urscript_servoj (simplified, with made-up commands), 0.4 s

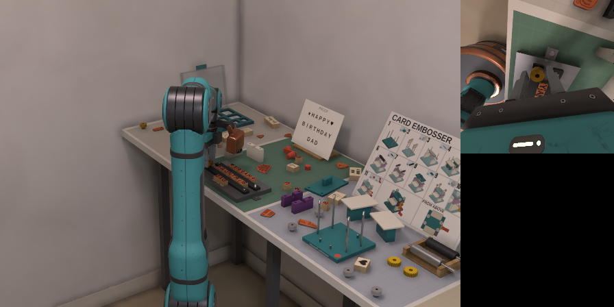R joints -30 -3 115 0 68 114, 529 269 845, 0 0 -100, 99 11 0, 37. Camera -1311 -1061 1904, 75 51 -41, 56 -83 0
servoj([-0.5220, -0.0557, 2.0146, -0.0020, 1.1786, 1.9880])
rq_move(170)

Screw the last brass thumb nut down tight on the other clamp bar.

servoj([-0.5337, -0.0519, 1.9680, -0.0025, 1.2257, 1.9789])
